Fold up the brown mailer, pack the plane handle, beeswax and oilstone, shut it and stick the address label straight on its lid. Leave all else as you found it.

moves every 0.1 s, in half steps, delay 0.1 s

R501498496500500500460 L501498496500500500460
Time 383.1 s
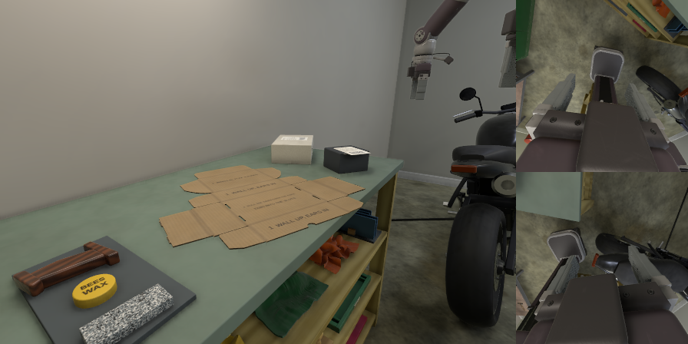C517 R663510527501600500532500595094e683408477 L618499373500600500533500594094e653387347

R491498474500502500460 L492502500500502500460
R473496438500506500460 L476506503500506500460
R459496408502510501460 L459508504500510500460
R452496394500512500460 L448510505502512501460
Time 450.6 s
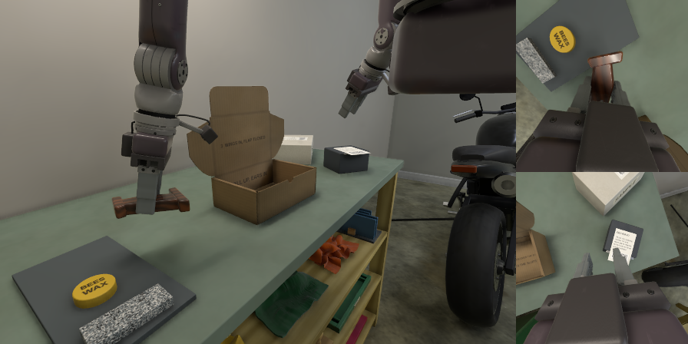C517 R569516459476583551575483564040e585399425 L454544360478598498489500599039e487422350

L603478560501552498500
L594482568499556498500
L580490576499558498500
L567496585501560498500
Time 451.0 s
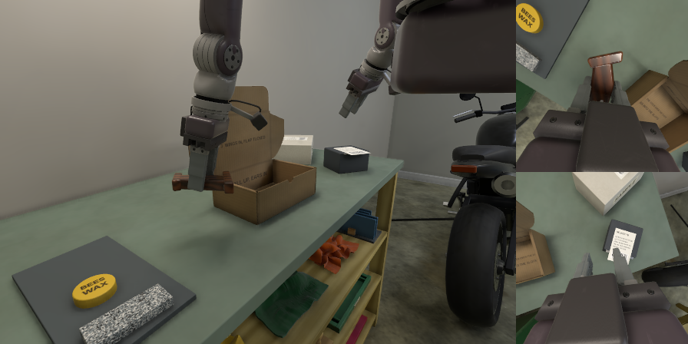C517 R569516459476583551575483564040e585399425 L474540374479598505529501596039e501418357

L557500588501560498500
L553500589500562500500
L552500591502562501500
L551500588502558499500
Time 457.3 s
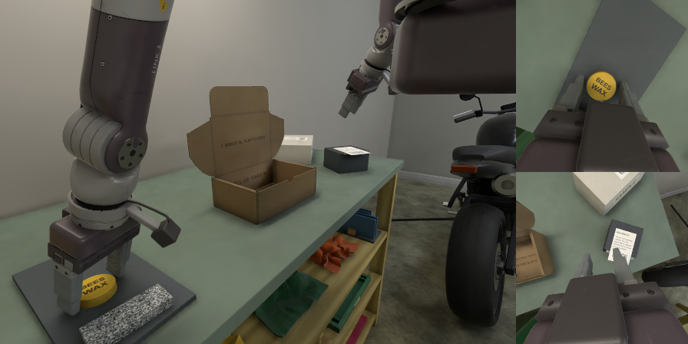C517 R569516459476583551575483564040e586399425 L437565329467594511533500594060e489449320

L502498499500500500495
hold
L502498499500500500495
hold
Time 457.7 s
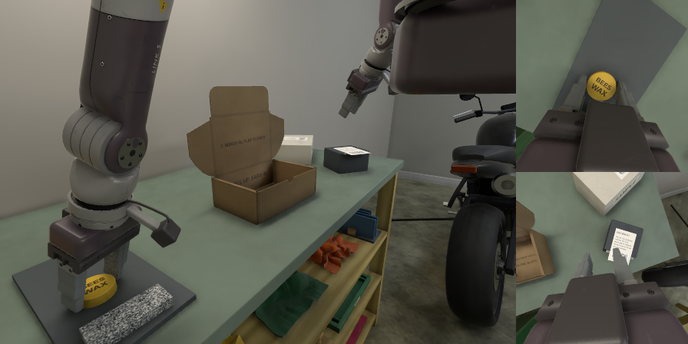C517 R569516459476583551575483564040e586399425 L437565329467594511533500594052e489449320

L502498501502500501495
hold
L500498500500500500495
L502492499
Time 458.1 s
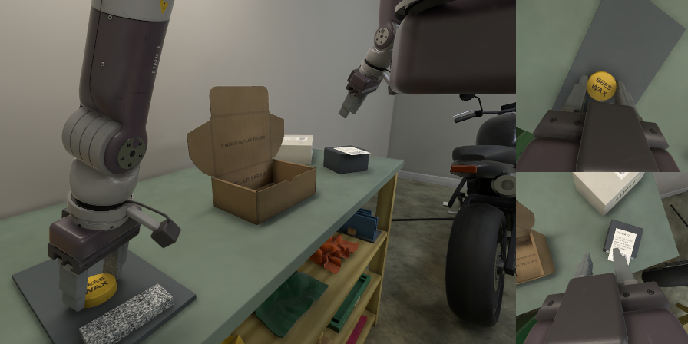C517 R569516459476583551575483564040e586399425 L437565329467594512533499594052e489449320

L503458503
L511426512
L532424541500504500500
L551438574500510500500
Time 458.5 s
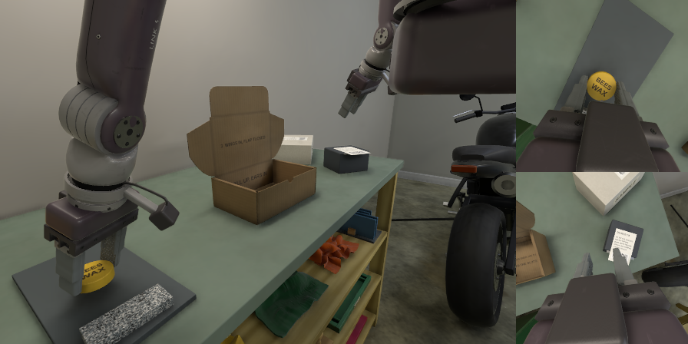C517 R568516459476583551575483564040e586399425 L438555331467594512533500594052e492438322

L560450591500512500500
L563456596501512498500
L565462597501512498500
L565466597502512499500
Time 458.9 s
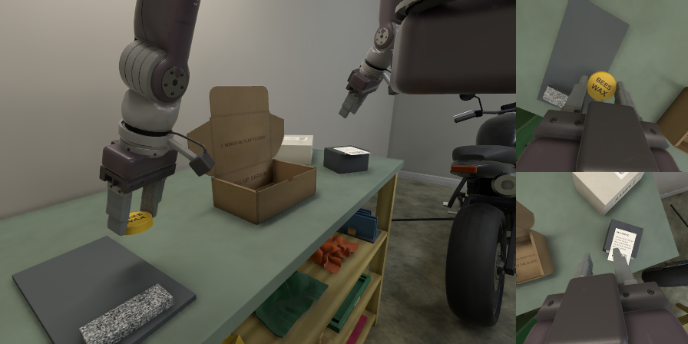C517 R569516459476583551575483564040e585399425 L451544351468594514541501591052e501428333

L567472597502512499500
L569478598502512499500
L568486600501512498500
L566492601501512498500
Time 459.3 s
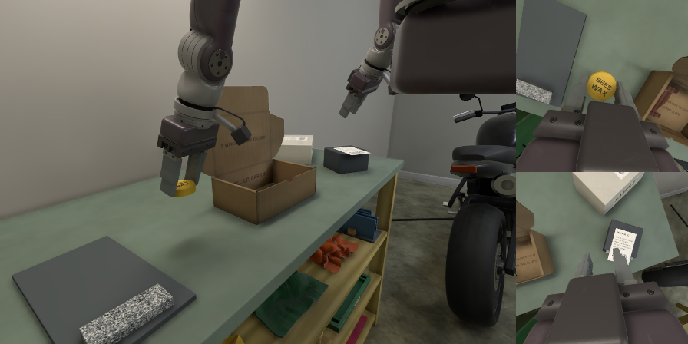C517 R569516459476583551575483564040e585399425 L466539374469594517549500587052e509423345

L568496602502514501500
L568498602502514501500
L570500602502512499500e532504566
L568502602501512498500e532508566
